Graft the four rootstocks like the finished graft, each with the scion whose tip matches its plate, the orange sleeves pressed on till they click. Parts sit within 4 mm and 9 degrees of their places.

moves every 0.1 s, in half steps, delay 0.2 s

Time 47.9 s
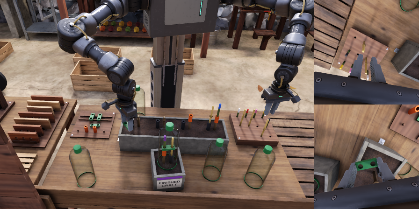C539 R477689443500600500439500579049e428593464 L634682456500600500402500480020e655581504

R608462479498472500500e592474461 L500506500
R608460485500472500500e602460463
R608458491500474500500e596458473
R608456495500474498500e596460477
R606456501500472500500e600454485 L500500502
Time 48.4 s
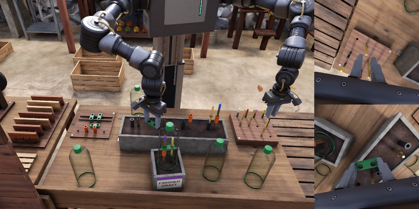C539 R505679438499600500421500562049e453586455 L635683455500600500402500479020e655582504

R604454505500472500500e598454491
R604452509500472500500e600450499
R604452513500472498500e602446507
R604452519498472498500e596454511
R602452525500474500500e594462517
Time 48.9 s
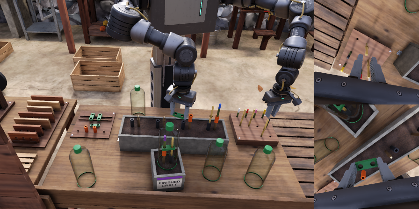C539 R533667440500600500408500539049e480573453 L635683456500600500402500479020e655582504

R602452529500474500500e590470521
R596456531500474500500e586476525
R592460535500474498500e582474529
R580472535500478500500
R564484531500482500500
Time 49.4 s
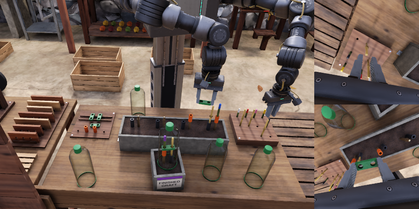C539 R559655447500600500401500516049e503565459 L635683456500600500402500479020e655582504

R542496522500488498500
R522508512500492498500
R508512504
R500508500500498500500
hold
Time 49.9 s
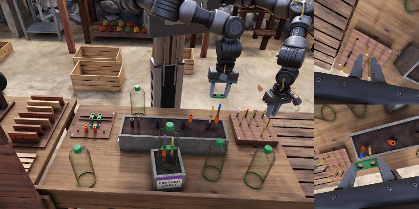C539 R569655453500600500400500506049e512564463 L635683456500600500402500479020e655582504

hold
hold
R500510498 L500510500
R500522494500498502500 L500522500500500502500
R502530494 L500536500
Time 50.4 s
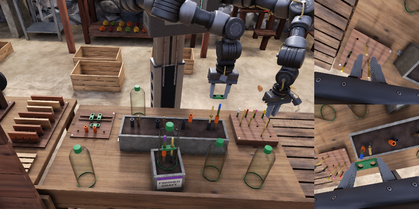C539 R569656453500600500400500505049e513565463 L635684456500600500402500479020e655583504

R502530496 L502542500
R500532498498500500500 L500546500
R498530500 L500542500
R498532502 L498534500
R500534500 L500522500
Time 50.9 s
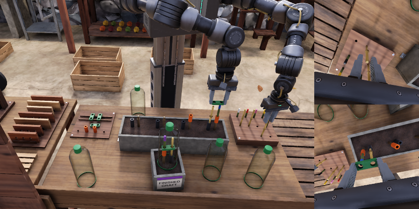C539 R570664451499600499400499504049e515571463 L635695456499600500402499479020e653590503

R500544500500502500500
R498552502500504500500 L500502500
R498550502
R500540500
R500530500
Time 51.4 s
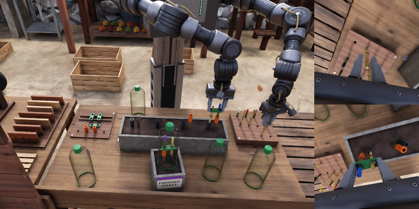C539 R569676452499600499400499506049e516579463 L635698456499600500402499479020e652592503

R500522500
R500512502
hold
hold
R498500500
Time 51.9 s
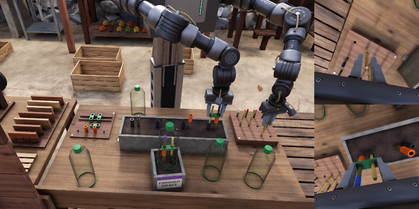C539 R569681452499600499400499506049e517583464 L635698456499600500402499479020e652592503

hold
hold
R500500500500500500513 L500500500500500500487
hold
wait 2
R500498500
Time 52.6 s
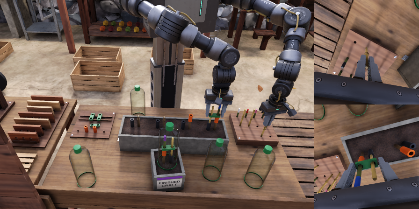C539 R569681452499600499400499506062e516583464 L635698455499600500402500479007e652592503

R500488500 L500500502500500500497
R500474500 L500498502
R500452500 L500488500
R498434500 L500476500
R498424500 L500456500e506462500
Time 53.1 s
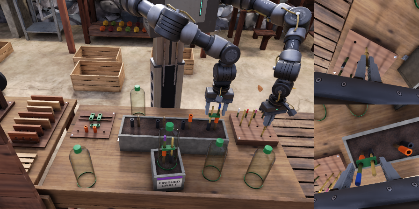C539 R569675452499600499400499506062e516579463 L635697456499600500402500479007e653592503

R498424502 L498438502
R496426502 L496422502
R490430500 L490418504500498500500
R478448498500498500500 L474422510
R462472496500496500500e462470490 L454428516500496500500
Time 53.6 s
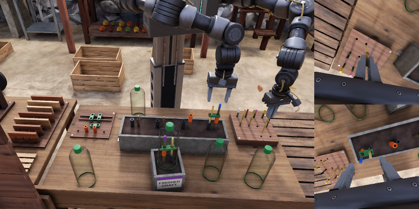C539 R568656452500600499400500506062e512566463 L635681456500600500402499479007e656580505

R438498493502494500500 L434436523502496500500
R418516491502492500500 L418442527502496500500
R404532489500490500500 L410452531502496500500
R398540489500488500500 L406456531502496500500
R396544489502488500500 L406460535502494500500
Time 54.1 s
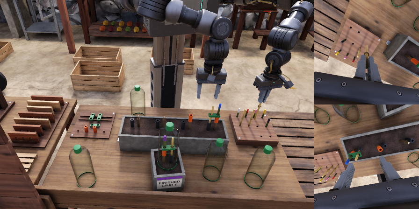C539 R552656450500600499400500500062e496563457 L617664462500600500403500475007e654569504

R398542489502488500500 L404462535e452470476
R396542489500488500500e410516491 L404466535500496500500e444460476
R394540489500488500500e410514495 L404470535502496500500e436458475
R394536489500488500500e410516501 L410474533502496500500e438470475
R394536491500490500500e408516505 L420482529502496500500e444484478
